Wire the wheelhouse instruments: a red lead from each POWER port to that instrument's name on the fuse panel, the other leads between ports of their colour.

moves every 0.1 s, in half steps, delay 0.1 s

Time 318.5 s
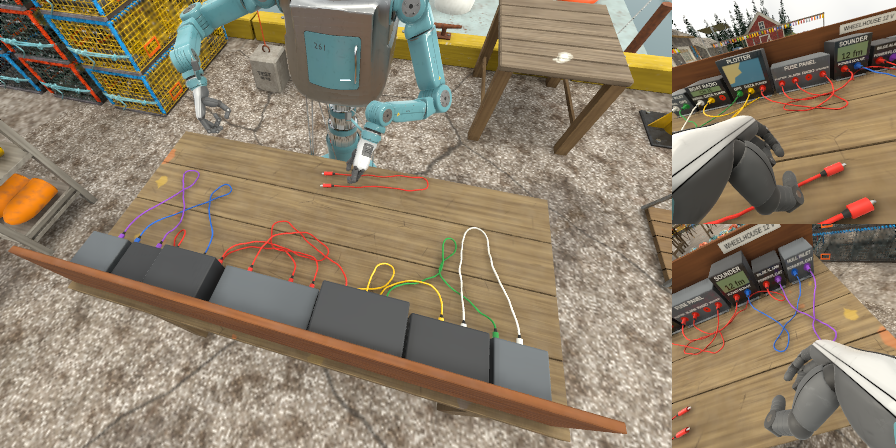C559 R403672454580556479445556439014t517526606i517568607m507544574e368637552 L505696417455589499497500600014t517474607i517432608m506457574e583674484

hold
hold
L484514499500502500500t500499500
L464532501500506500500t500495498i500505498m500500499
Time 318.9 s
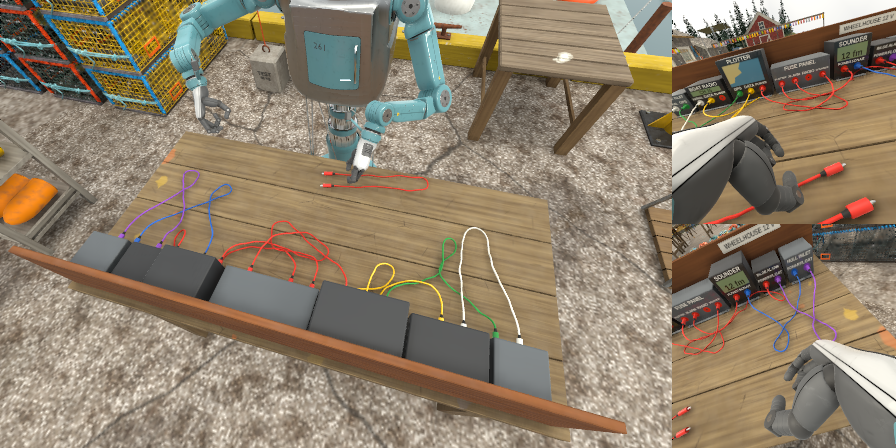C559 R403671454580556479445556438014t517526606i517568607m507544574e368636552 L504697417455589499498500600014t517474607i517432608m506457574e582674484

L444550500500508500500t500499500i500502500m500500501
L432560502500508500500t500495498i501506498m500500499
L440558502500508500500t501489496i502511495m500500497
L456546503t500501501i500499501m500500501
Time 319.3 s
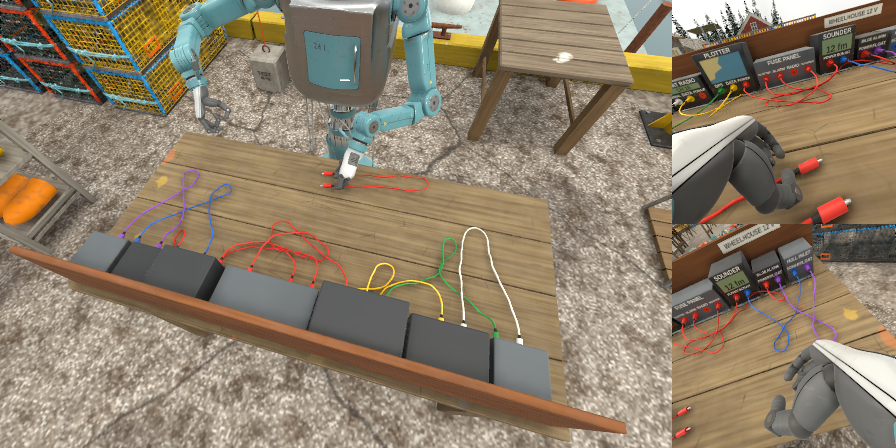C559 R403672454580556479445556439014t517526606i517568607m507544574e368637552 L491709417455589502504500600005t517467604i518439606m506457572e573678484

L476530501
L490518500i499493503m500500502
L498510500
hold
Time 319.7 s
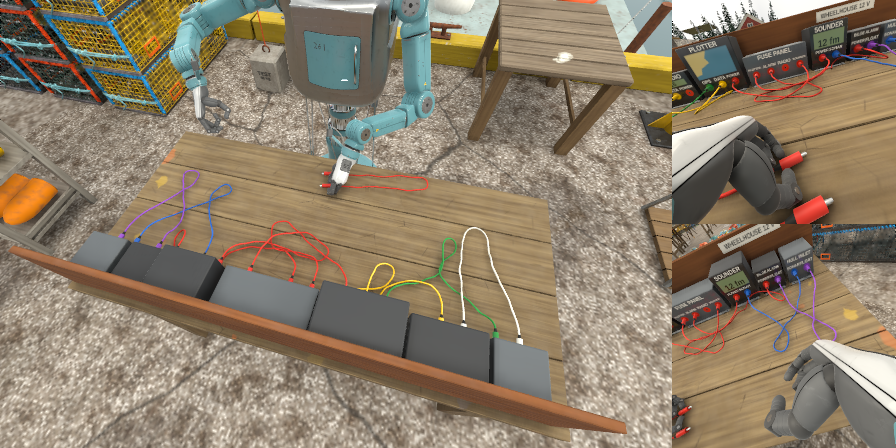C559 R403671454580556479445556438014t517526606i517568607m507544574e368636552 L488713417455589502504500600010t517471606i518435608m506457574e569678485

hold
L498502502t500496500i500505500
L496502502
hold
L498502500t500498500i501505500
Lt500498500
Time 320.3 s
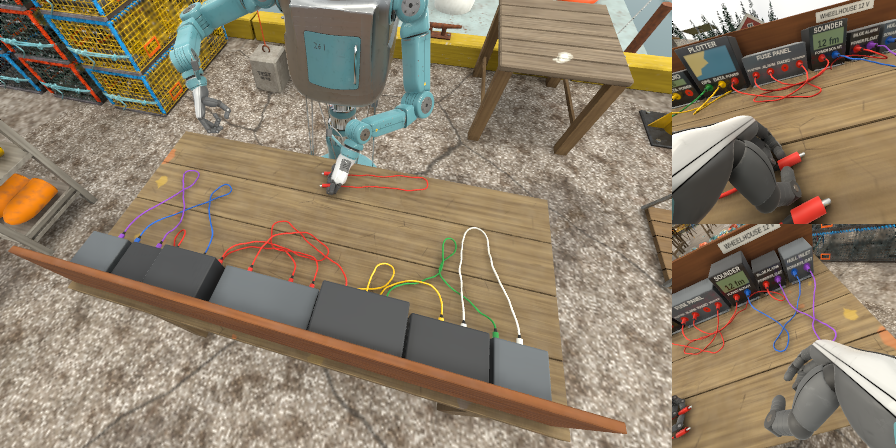C559 R403671454580556479445556439014t517526606i517568607m507544574e368637552 L487713418455589502504500600004t518467606i518439608m506457574e569679485

Lt500499500i500502500
Lt501494497i501507496m500500499
Lt502485491i503515490m500500497
L502496500t502482489i504518488
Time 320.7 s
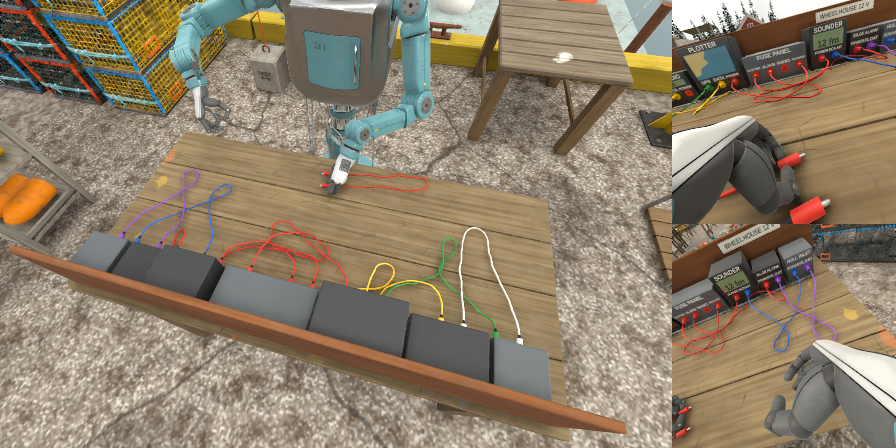C559 R403671454580556479445556439014t517526606i517568607m507544574e368637552 L487713417455589502504500600001t518465605i519442607m507457573e569679485

L502486500t502486492i503513492m500500497
L502464500t501488495i502512494m500500497
L502442500t501491496i502510495m500500497
L504422498500502500500m500500497e509484472
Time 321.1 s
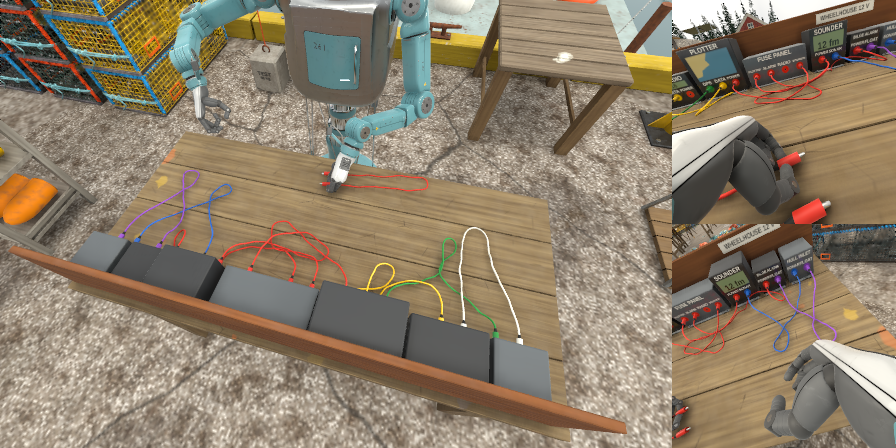C559 R403671454580556479445556438014t517526606i517568607m507544574e368637552 L488706418455589502504500600000t518465606i518442607m507457569e569678484

L506414498m500500497e507482466
L506426500e503486472
L504448502m500500497e499490482
L502472500
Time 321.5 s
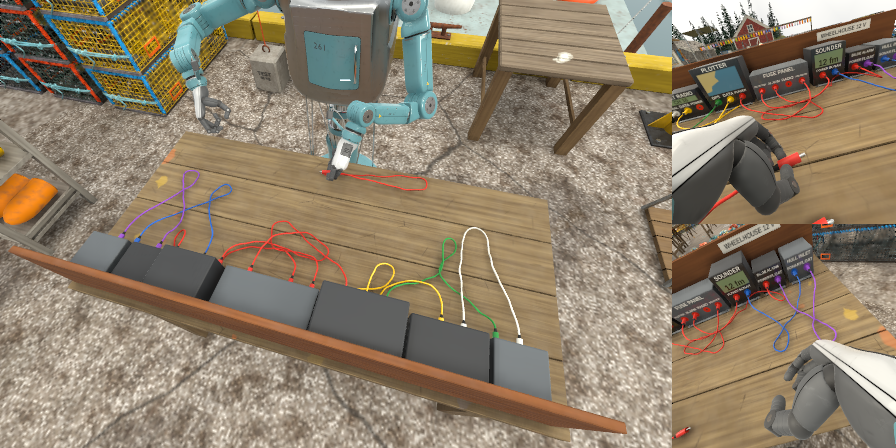C559 R403672454580556479445556439014t517526606i517568607m507544574e368637552 L489692418455589502505500600001t518465606i519442607m507457566e570675478

hold
Lm500499498
hold
hold
B503501500
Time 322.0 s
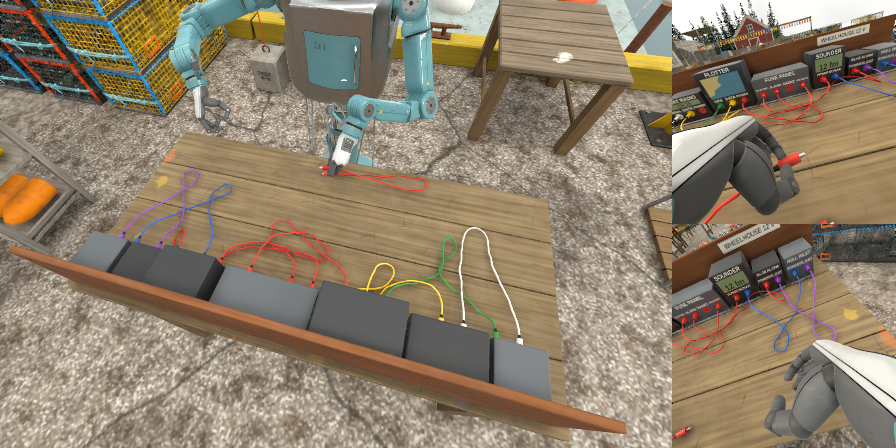C559 R403671454580556479445556439014t517526606i517568607m507544574e368636552 L489690418455589503505500600001t518465606i519442607m507456563e570675478

B510505500
B521510500
B532514500
B541518500
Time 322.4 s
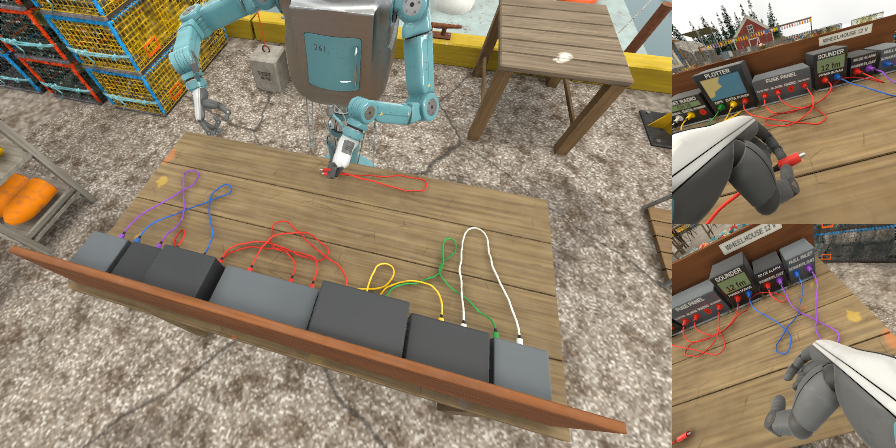C559 R404671445580556479445556438014t517526606i517568607m507544574e370636543 L490690409455589502505500600001t518465606i519442607m507456563e572675468

B548521500
B553524500
B556525499
B557526499
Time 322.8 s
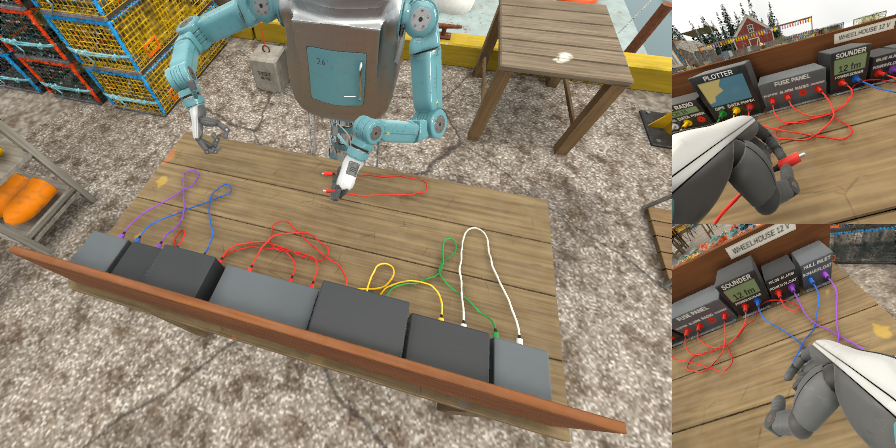C559 R408671420580556479444556439014t517526606i517568607m507544574e374636518 L494690383455589503505500600001t518465606i519442607m507456563e575675443

B556525500
B553523500
B548521500
B541518500
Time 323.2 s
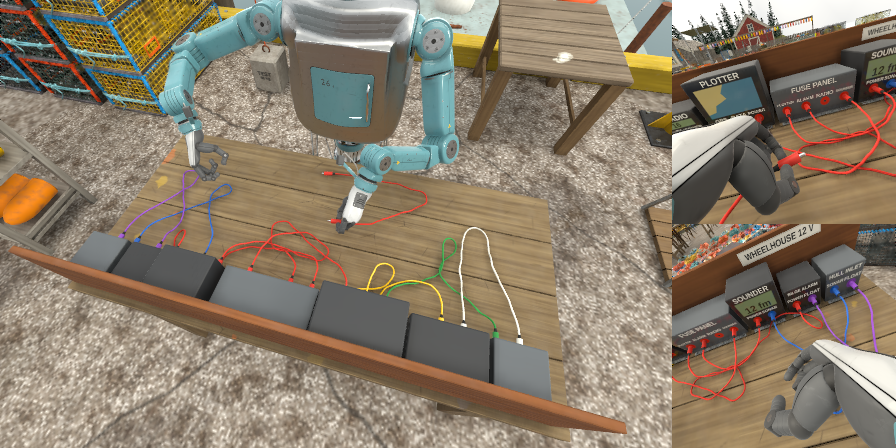C559 R412672394580556479445556439014t517526606i517568607m507544574e378636492 L498690357455589503505500600001t518465606i519442607m507456563e579675417

B532514500
B522510500
B511505500
hold
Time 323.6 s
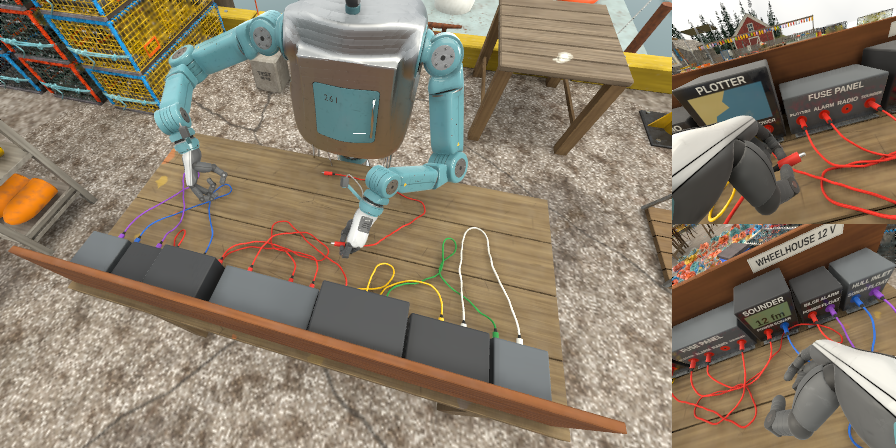C559 R414672382580557480445556439014t517526606i517568607m507544574e379637481 L500690345455589503505499600001t518465606i519442607m507456563e581675405

hold
hold
hold
hold
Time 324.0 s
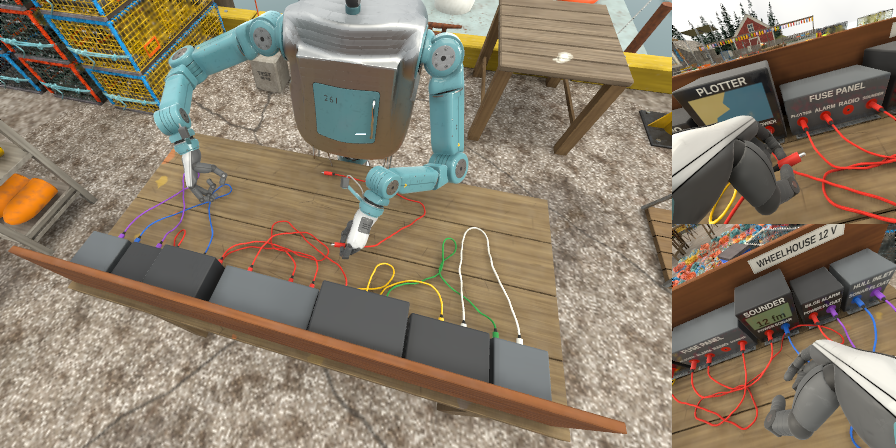C559 R414671383580556479445556439014t517526606i517568607m507544574e379637481 L500690346455589503505500600001t518465606i519442607m507456563e581675406

hold
hold
L516498493500488500500
L537498485500474500500
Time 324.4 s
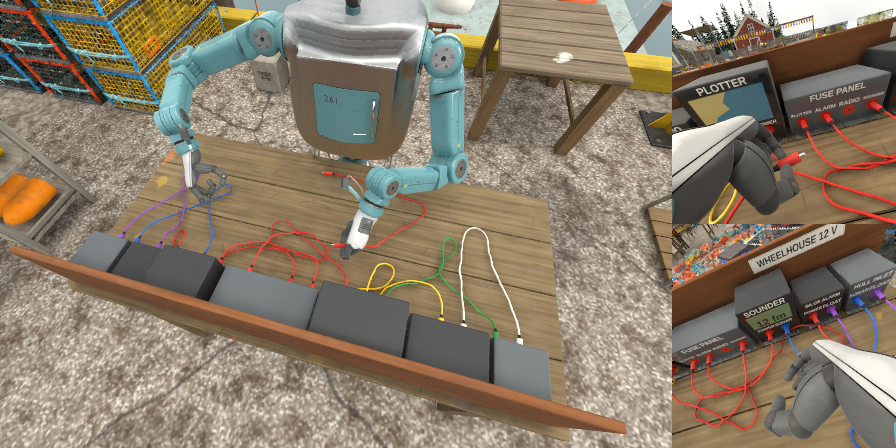C559 R414671383580556479445556439014t517526606i517568607m507544574e379636481 L502690345455589500499500600001t518465606i519442607m507456563e581675406

L559496476502458498500
L577494467502446498500
L585494463502438498500t501489494i502511494m500499500
L587498463504436498500t502487492i503514492e494504504
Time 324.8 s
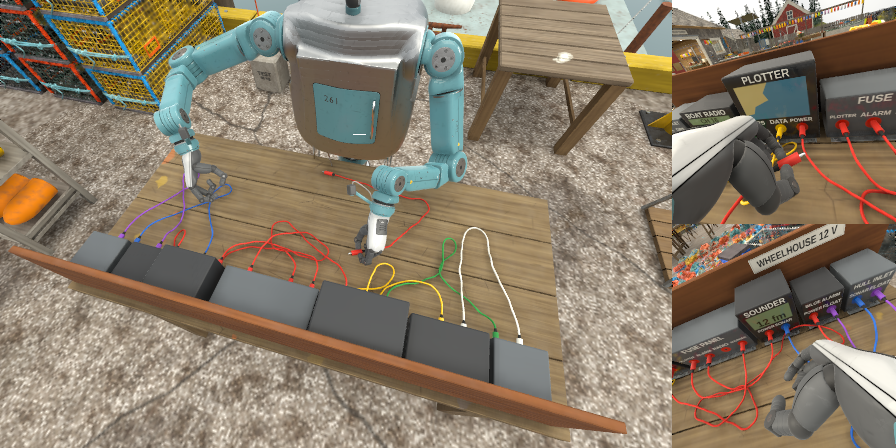C559 R414671383580556479445556439014t517526606i517568607m507544574e379636481 L516689338457589486466498594001t518465606i518442607m507455563e581676409

L587500463504436498500t502484491i504516491e490500496
L587500461502436498500t502482490i504518489
L587506461502436498500t502480488i504519487
L587514461504436498500t503478485i505521484
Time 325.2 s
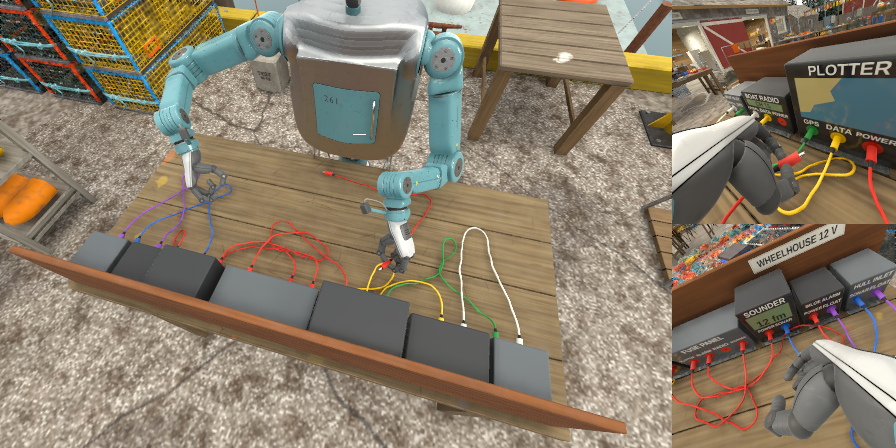C559 R414671383580556479444556439014t517526606i517568607m507544574e379637481 L537690329470590469423496564001t518465606i519443608m507455563e579677409

L585524461504436498500
L581536461504440500500e483492481
L564546456502452500500
L542550451500464500500
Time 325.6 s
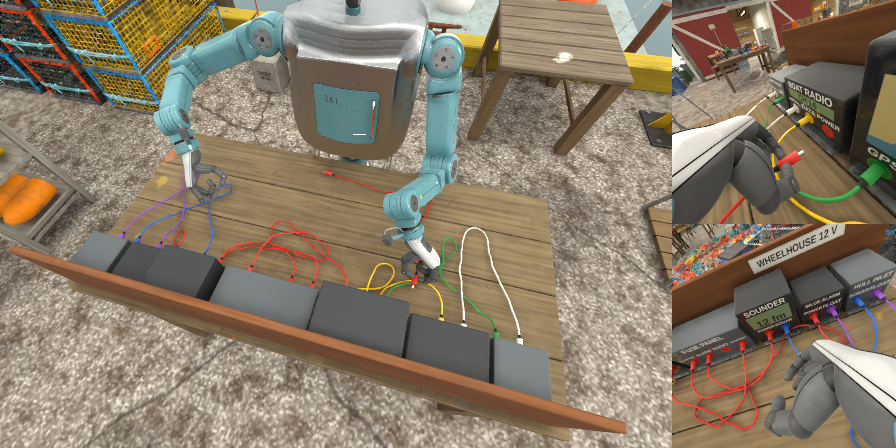C559 R414671383580557479444556439014t517526606i517568607m507544574e379636481 L553698319483591462405495529001t519464605i518443607m507455563e575675405

L514542446500480498500
L494530444
L490518454
L491508470
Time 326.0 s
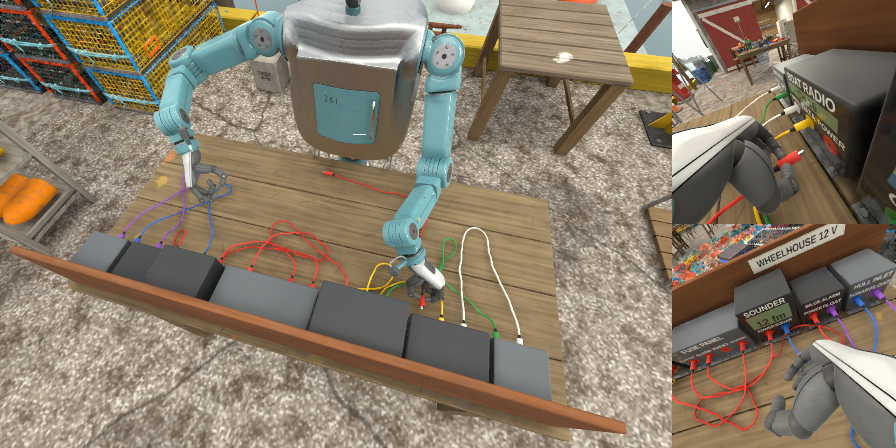C559 R414672383580556479444556439014t517526606i517568607m507544574e379636481 L553703310486591462403495524001t519464605i518443608m507455563e568671398

L494500486t502480487i505520485
Lt501484490i504517489m500500499
Lt500488493i503514492m500499498
L500500500t500491495i502510494
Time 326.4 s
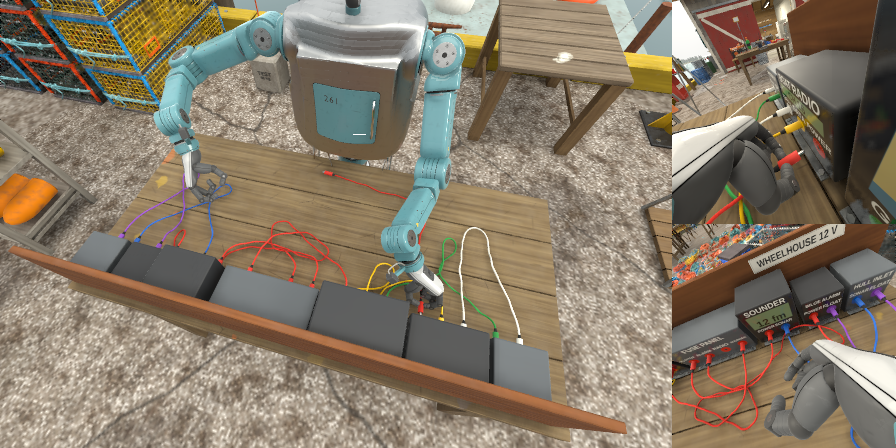C559 R414671383580556479444556439014t517526606i517568607m507544574e379636481 L553704308486591462403495524001t519465606i518443608m507454562e567671397

Lm499500500
L500502498m500501501
L498502494502502500500
L496502488504504500500
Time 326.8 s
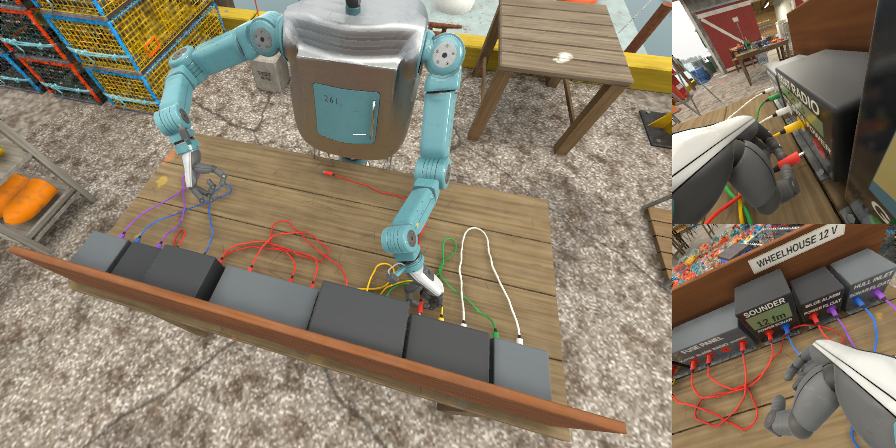C559 R414671383580556479445556439014t517526606i517568607m507544574e379637481 L552704307486592462403495525001t518465606i518443607m507455562e567670397

L495504484504504500500
L494504486504504500500
L496502490
L498502494
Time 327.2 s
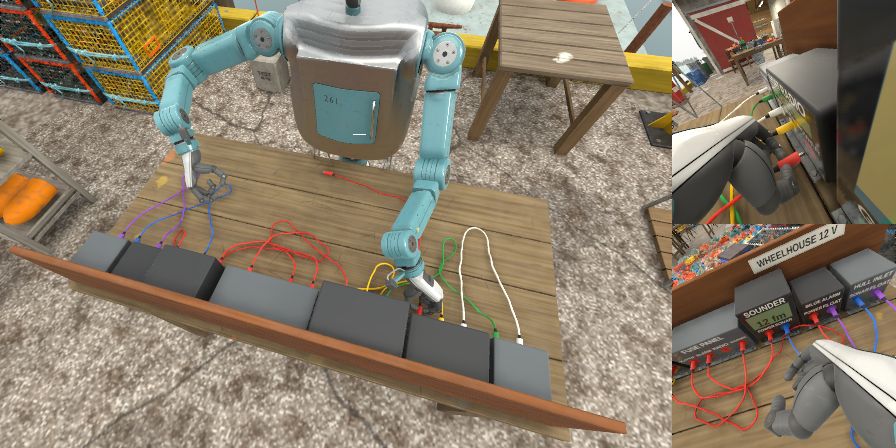C559 R414671383580556479445556439014t517526606i517568607m507544574e379636481 L552705304485592465404494527001t518465606i518443607m507455562e566668394

hold
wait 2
L500498498
L500496496
L500496492
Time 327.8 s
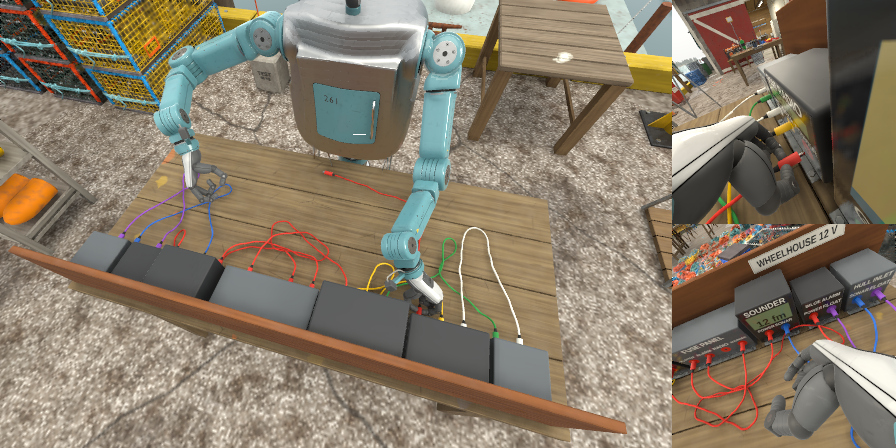C559 R414671383580556479445556439014t517526606i517568607m507544574e379636481 L551704304485592465404495527001t518465606i518443607m507455562e565668394

L498498490
L496498488
L498500490
L498500492t501488494i502512492m500500501
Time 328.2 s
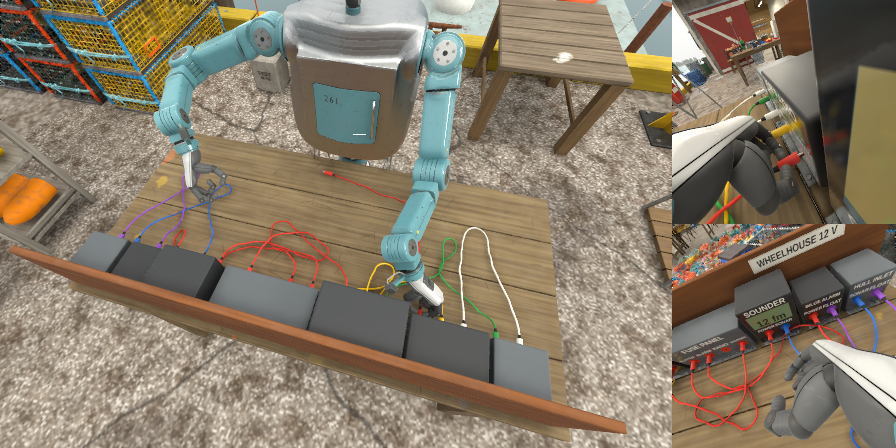C559 R414671383580556479445556439014t517526606i517568607m507544574e379636481 L551704302485593465404495527001t517465605i518443607m507455562e564666392

Lt502486493i503515491
Lt503483491i502517489
Lt503482489i498519486
Lt506479487i503520484
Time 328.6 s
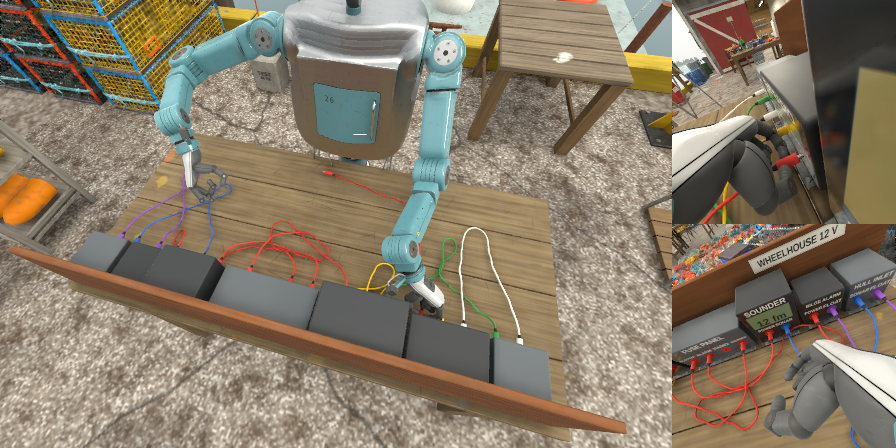C559 R414671383580556479444556439014t517526606i517568607m507544574e379636481 L551704302485592465404494527001t515465605i519443608m507455563e564666392

Li505521484
L498498498498500500500
L496498494496500502500
L494496490492500502500
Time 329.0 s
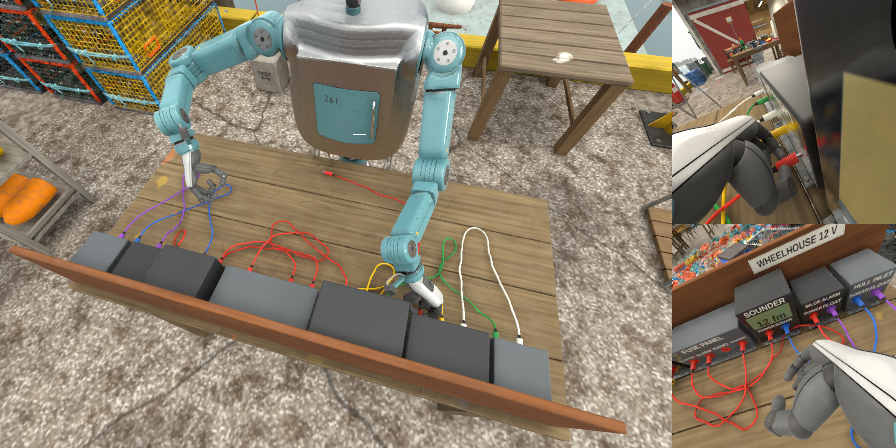C559 R414671383580556479444556439014t517526606i517568607m507544574e379636481 L551704302485592464404495527001t516464605i518443607m507455563e564666392

L490494486488500504500
L489492482486500504500
L487490480486500504500
L487490480488500504500t505479486
